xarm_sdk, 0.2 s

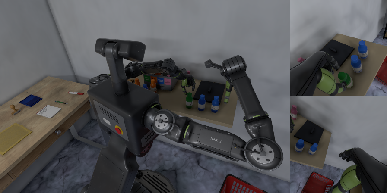R 364 -340 263, 1 0 -100, 100 0 1, 96, tips 15 -12 123, 21 106 124, 4 106 125, -13 107 122, -28 104 102. L 447 -80 124, -6 -25 -97, -97 23 0, 26, tips 15 -19 124, 15 -75 125, 6 -44 74, -10 -40 66, -21 -39 59. Base. Camera -358 -537 797, 55 58 -60, 66 -74 -10
right.set_servo_cartesian([363.5, -339.9, 263.2, 179.5, -0.2, 90.2])
right.set_gripper_position(850)
right.move_thumb(15.0, -12.0, 123.1)
right.move_index(21.1, 105.6, 124.2)
right.move_middle(4.0, 106.3, 125.3)
right.move_ring(-12.5, 106.7, 121.6)
right.move_little(-28.1, 104.4, 102.2)
left.set_servo_cartesian([447.1, -80.3, 124.5, 179.9, -14.9, -103.3])
left.set_gripper_position(227)
left.move_thumb(15.2, -18.6, 124.1)
left.move_index(15.4, -74.7, 125.5)
left.move_middle(6.1, -43.7, 74.1)
left.move_ring(-9.8, -40.3, 66.0)
left.move_little(-21.4, -39.2, 59.5)
base.move(0.0, 0.0, 0.0)

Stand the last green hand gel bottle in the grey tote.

right.set_servo_cartesian([363.5, -340.4, 263.0, 179.5, -0.2, 90.2])
right.move_thumb(14.9, -12.0, 123.1)
left.set_servo_cartesian([448.1, -81.5, 113.4, 179.9, -14.9, -103.3])
left.move_thumb(15.2, -18.4, 124.1)
left.move_index(15.4, -73.7, 125.5)
left.move_middle(6.0, -43.7, 74.2)
left.move_little(-20.7, -39.1, 58.8)
base.move(-0.1, -0.1, 0.0)
